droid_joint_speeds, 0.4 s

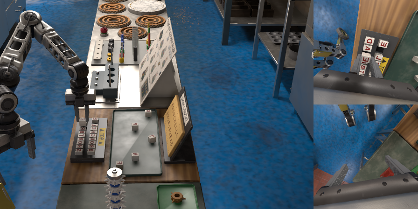R joints 112 14 -87 89 -68 98 -103, 404 -2 230, 0 0 -100, 0 100 0, 110. L joints 53 130 -71 134 99 -66 -43, 179 455 69, 1 0 -100, 76 65 1, 25. Torso joints 325. Base. Camera 1329 -547 1020, -53 68 -51, 78 62 2

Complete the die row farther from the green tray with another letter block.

[0.00, 0.00, 0.00, 0.00, 0.00, 0.00, 0.00, 0.00, -0.06, -0.09, -0.14, -0.01, -0.15, 0.15, 0.10, 1.00, 0.000, 0.000, 0.000, 0.000]
